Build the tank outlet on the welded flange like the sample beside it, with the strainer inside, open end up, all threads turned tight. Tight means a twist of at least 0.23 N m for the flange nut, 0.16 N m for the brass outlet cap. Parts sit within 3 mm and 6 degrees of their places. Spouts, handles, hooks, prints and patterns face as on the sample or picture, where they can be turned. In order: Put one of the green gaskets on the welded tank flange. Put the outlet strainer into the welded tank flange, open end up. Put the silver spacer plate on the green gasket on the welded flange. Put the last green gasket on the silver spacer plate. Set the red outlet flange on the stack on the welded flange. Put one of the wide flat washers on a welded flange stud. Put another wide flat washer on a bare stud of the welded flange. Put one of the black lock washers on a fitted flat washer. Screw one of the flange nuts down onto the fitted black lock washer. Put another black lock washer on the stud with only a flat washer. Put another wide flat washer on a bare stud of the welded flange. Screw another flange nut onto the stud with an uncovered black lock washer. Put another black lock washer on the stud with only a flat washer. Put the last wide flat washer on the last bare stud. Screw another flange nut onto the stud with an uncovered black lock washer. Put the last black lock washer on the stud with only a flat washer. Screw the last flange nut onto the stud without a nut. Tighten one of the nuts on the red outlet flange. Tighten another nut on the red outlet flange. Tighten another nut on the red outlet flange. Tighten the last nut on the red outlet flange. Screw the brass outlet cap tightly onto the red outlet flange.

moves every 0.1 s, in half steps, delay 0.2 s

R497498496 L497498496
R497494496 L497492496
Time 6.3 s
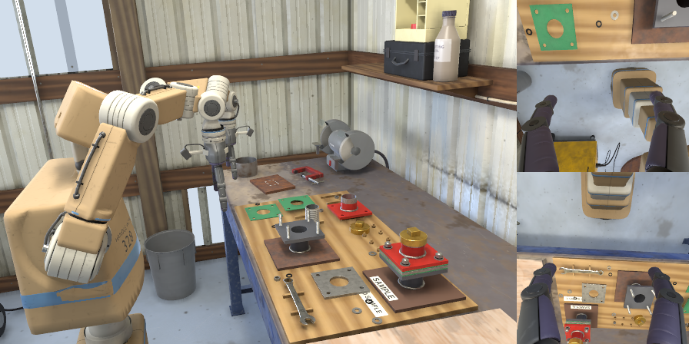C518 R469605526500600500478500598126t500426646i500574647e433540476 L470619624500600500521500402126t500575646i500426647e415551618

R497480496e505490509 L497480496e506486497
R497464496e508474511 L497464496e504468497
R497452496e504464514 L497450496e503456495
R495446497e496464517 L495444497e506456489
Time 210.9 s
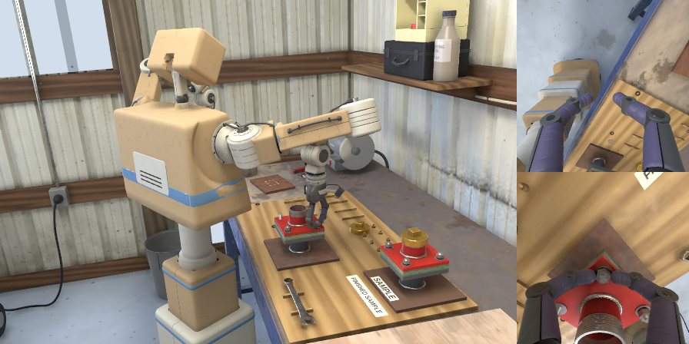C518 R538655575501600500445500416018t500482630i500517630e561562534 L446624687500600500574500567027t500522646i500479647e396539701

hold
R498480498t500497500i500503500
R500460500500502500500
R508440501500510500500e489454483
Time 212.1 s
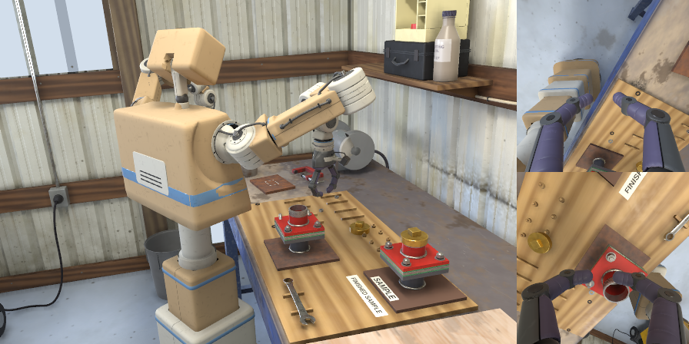C518 R545627576500600501427500432024t500479630i500520630e553541524 L446624687500600500574500567027t500522646i500479647e396539701

R500494498
hold
hold
hold
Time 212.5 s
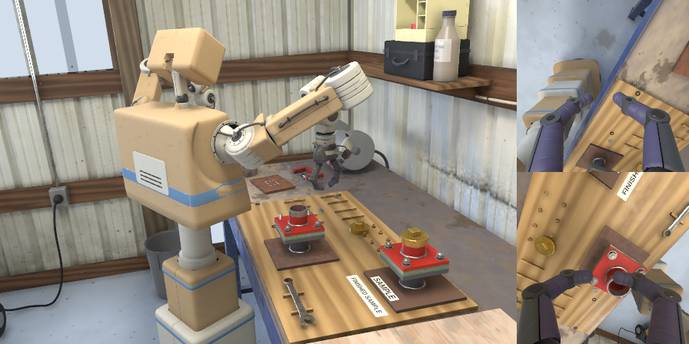C518 R545624576500600501425500434024t500479630i500520630e552540524 L446624687500600500574500567027t500522646i500479647e396539701

hold
Lt500502501i500497501
Lt500515504i500485504
Lt500530504i500466504
Lt500543500i500455500
Lt500537497i500461496
Lt500522496i500476495
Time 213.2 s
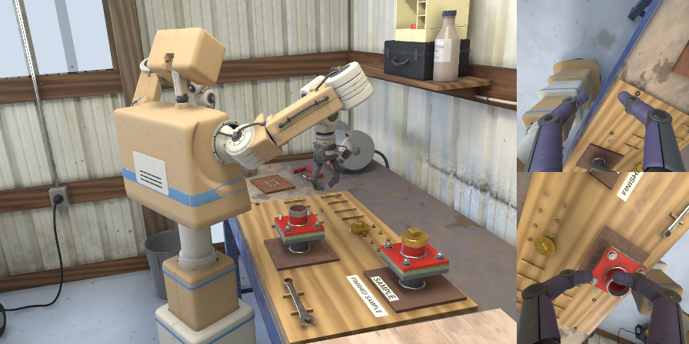C518 R545624576500600500425500434024t500479630i500520630e552540524 L446624687500600500574500567068t500543651i500458651e396539701

Lt500512497
Lt500506498
hold
L500498498t500493500i500507500
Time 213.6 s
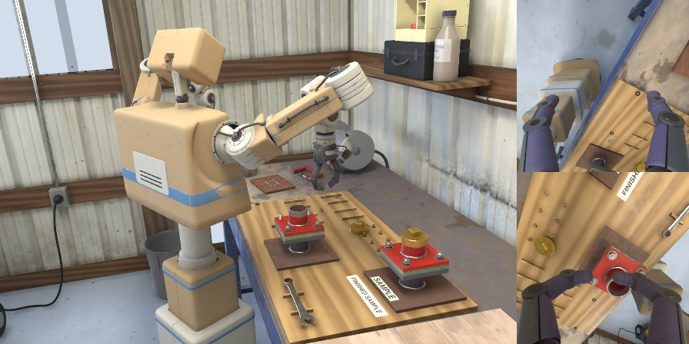C518 R545624576500600500425500434024t500479630i500520630e552540524 L446624687500600500574500567126t500574647i500427647e396539701

L504504499t500487500i500512500
L510510499t500487500i500511500
L516516500t500490499i500510499
L520522501t500493500i500511500
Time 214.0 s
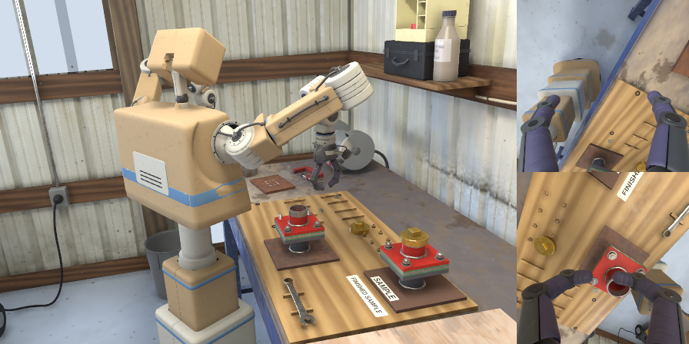C518 R545624576500600500425500434024t500479630i500520630e552540524 L446625687500600500574500567114t500566646i500436647e397540702

L526528500t500495500i500511500
L530534500t500495500i500512500
L535538501t500494500i500511498
L536540501t500493500i500511494
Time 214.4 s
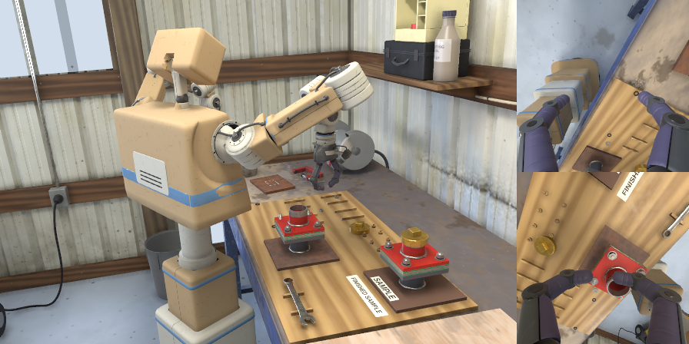C518 R545624576500600500425500434024t500479630i500520630e552540524 L452631688500600500574500567092t500557646i500448647e405542703

L536542501t500492500i500512488
L538542500t500492499i500512486
L538540500t500492496i500511489
L539540502t500492492i500510494
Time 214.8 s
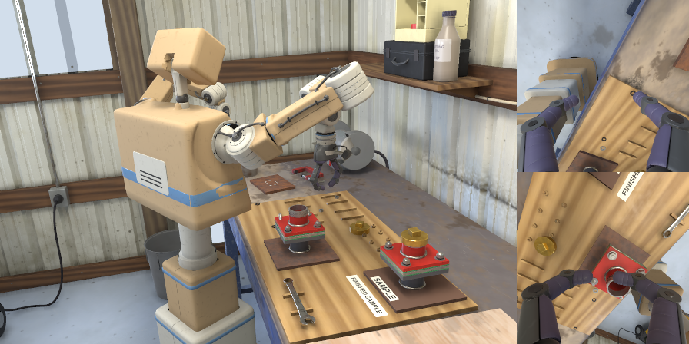C518 R546624576500600500425500434024t500479630i500520630e552540524 L460640688499600500575501567069t500548646i500463639e415548703

L539542502t500491490i500508498
L537540503t500488488
L536540501t500490491e545524487
L536542501t500492495i500502500
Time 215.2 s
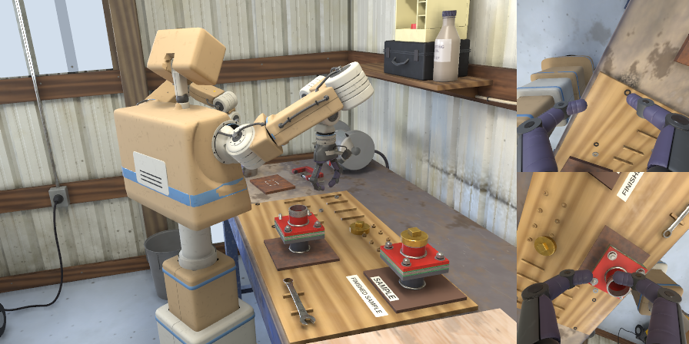C518 R546624576500600500425500434024t500479630i500520630e552540524 L469650689499600500574501567046t500537637i500475631e425554702

L539540502t500494498
L537540503t500495499
L535540501t500505502i500503499
L533536501t500498500i500500501
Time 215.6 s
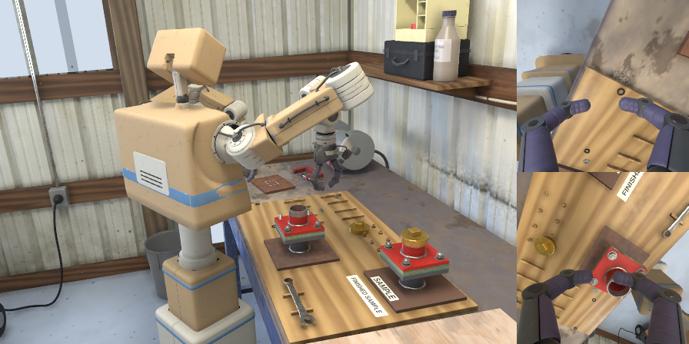C518 R546624576500600500425500434024t500479630i500520630e552540524 L478659689499600500575501567033t500527630i500477631e434560699

L531532502i500499500
L527530502
L520528501i500499500
L516524500t500499500
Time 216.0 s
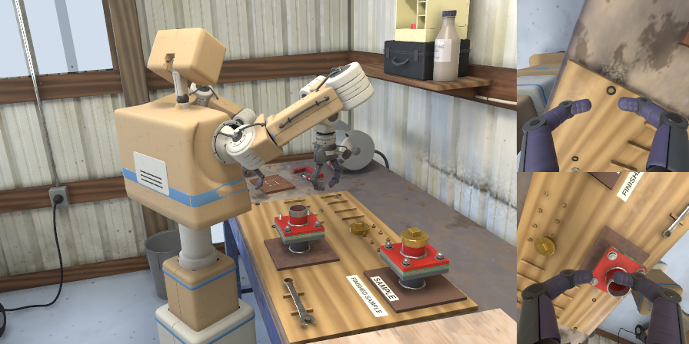C518 R546624576500600500425500434024t500479630i500520630e552540524 L485668690499600500575501567031t500525630i500477631e441567695

L510520501
L504518499
L500514500e504522499
L498510498e502520500
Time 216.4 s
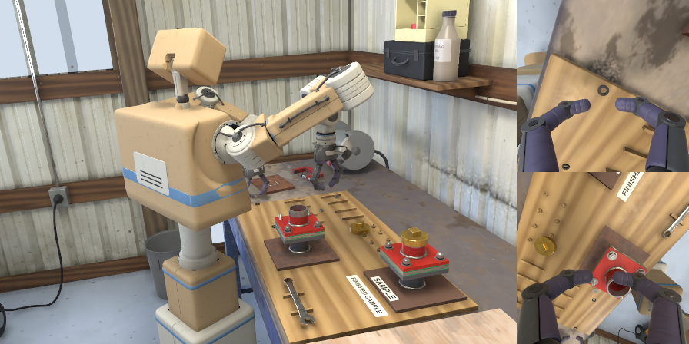C518 R546624576500600501425500434024t500479630i500520630e552540524 L489673690500600500574500567030t500524630i500477631e444571693

L496502501e500512502
hold
hold
hold
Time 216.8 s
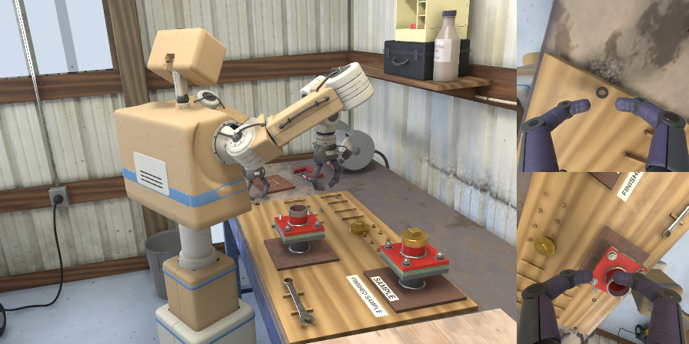C518 R546625576500600500425500434024t500479630i500520630e552540523 L489675690500600500574500567030t500524630i500477631e443574694

hold
hold
L496498503
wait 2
L496500499
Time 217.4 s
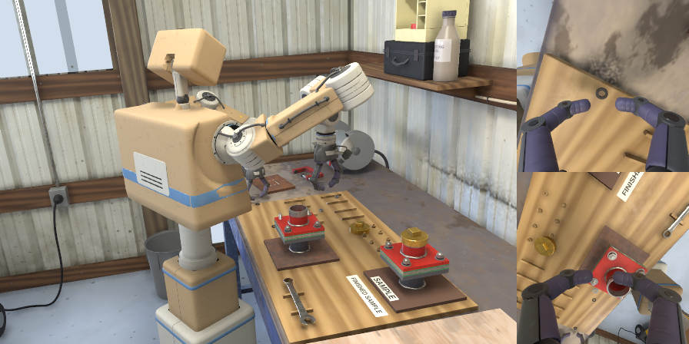C518 R546624576500600501425500434024t500479630i500520630e552540523 L489675690500600500574500567030t500524630i500477631e443574694

L495512497500502500500
L493524495
L495528497
L496524499
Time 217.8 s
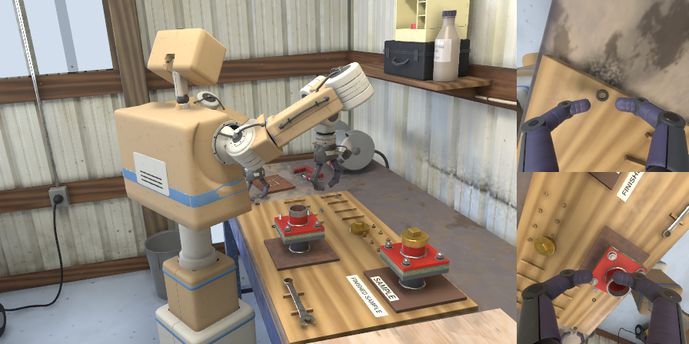C518 R546624576500600501425500434024t500479630i500520630e552540523 L488678690500600500575500566030t500524630i500477631e444576694

hold
hold
hold
Lt500495500i500505500
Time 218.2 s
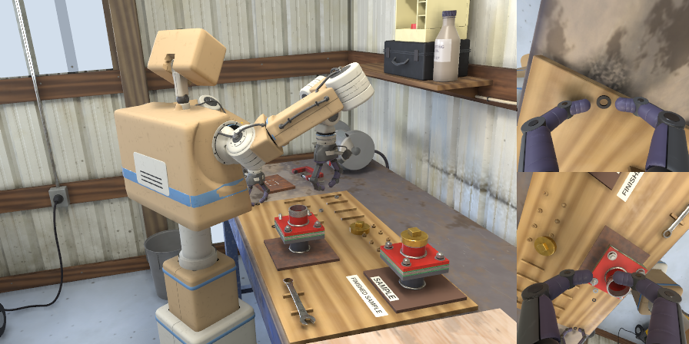C518 R546624576500600501425500434024t500479630i500520630e552540523 L488681690500600500575500566030t500524630i500477631e444578693

hold
Li500505500
Lt500497500i500505500
Li500505500
Lt500498500i500505500
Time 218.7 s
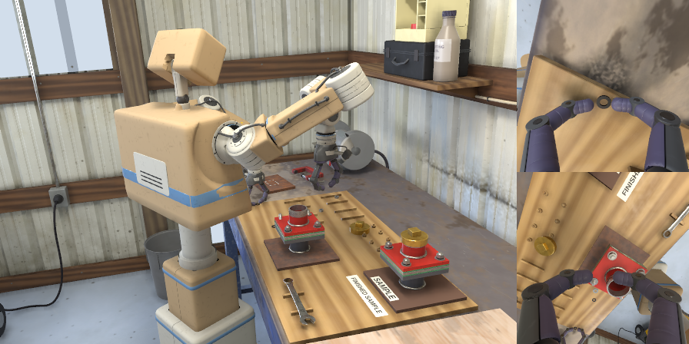C518 R546624576500600501425500434024t500479630i500520630e552540523 L488681690500600500575500566020t500519630i500482631e444578693

Lt500497500i500505500
Lt500496500i500505500
Lt500496500i500505500
L498500500t500499499i500503498
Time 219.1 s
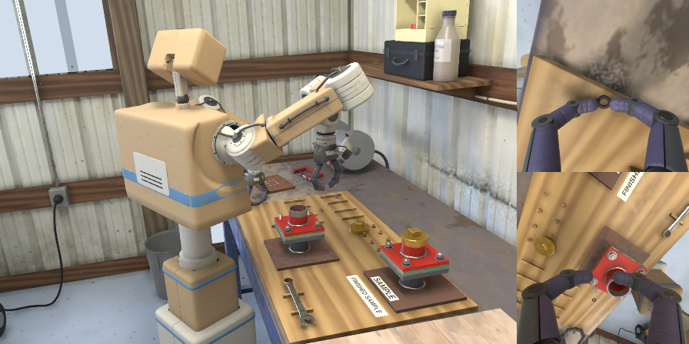C518 R546624576500600501425500434024t500479630i500520630e552540523 L488681690500600500575500566013t500516631i500486631e444578693

Lt500498497i500506496
Lt500496496i500509494
hold
L496498499t500494497
